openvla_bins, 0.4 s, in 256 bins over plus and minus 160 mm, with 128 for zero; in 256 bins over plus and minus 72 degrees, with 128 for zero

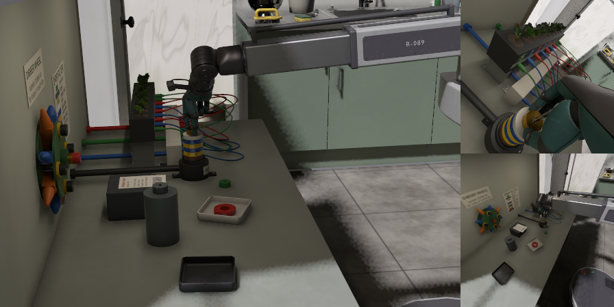R -104 -69 1837, 3 94 33, -27 -31 91, 24, tips 16 27 121, 24 66 123, 6 66 122, -8 28 65, -17 31 57. Camera 1486, -2 -94 -33

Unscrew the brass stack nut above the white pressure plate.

128 128 127 126 50 100 26 127 128 128 128 128 128 128 128 128 128 129 127 128 128 128
